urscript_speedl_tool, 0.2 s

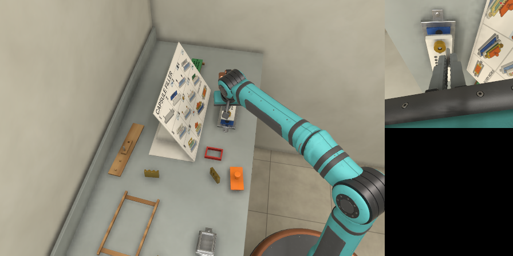R 142 1056 981, -2 93 36, -100 -1 -4, 7. Base. Camera 1185, 0 77 64, 100 -1 0

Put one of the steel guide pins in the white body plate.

speedl(in_tool([-0.067, -0.064, 0.110, 0.00, 0.00, 0.00]), a=5)
rq_move(254)
set_base([0.000, 0.000, 0.00])
